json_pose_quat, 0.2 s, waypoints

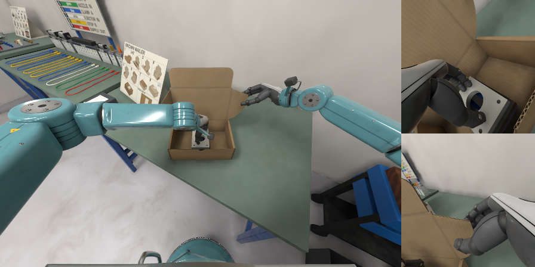R 626 -172 989, 11 84 -53, 99 -13 -1, 28, tips 15 24 124, 21 69 126, 4 65 125. L 545 -2 859, 1 -1 -100, -94 34 -1, 56, tips 15 -11 124, 21 -82 126, 4 -82 126. Base. Head 0 49. Camera 167 0 1302, 66 0 -75, 0 -100 0
{"right": {"position": [0.626, -0.172, 0.989], "rotation": [0.323, -0.660, -0.574, -0.362], "gripper": 0.028, "thumb": [0.015, 0.024, 0.124], "index": [0.021, 0.069, 0.126], "middle": [0.004, 0.065, 0.125]}, "left": {"position": [0.545, -0.002, 0.859], "rotation": [0.003, -0.574, 0.819, -0.005], "gripper": 0.056, "thumb": [0.015, -0.011, 0.124], "index": [0.021, -0.082, 0.126], "middle": [0.004, -0.082, 0.126]}, "base": [0.000, 0.000, 0.000], "head": [0.001, 0.850]}

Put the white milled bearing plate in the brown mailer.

{"right": {"position": [0.628, -0.172, 0.988], "rotation": [0.324, -0.660, -0.574, -0.361], "gripper": 0.020, "thumb": [0.015, 0.028, 0.124], "index": [0.021, 0.063, 0.126], "middle": [0.004, 0.060, 0.125]}, "left": {"position": [0.544, 0.000, 0.845], "rotation": [0.001, -0.577, 0.816, -0.001], "gripper": 0.052, "thumb": [0.021, -0.016, 0.124], "middle": [0.004, -0.083, 0.127]}}
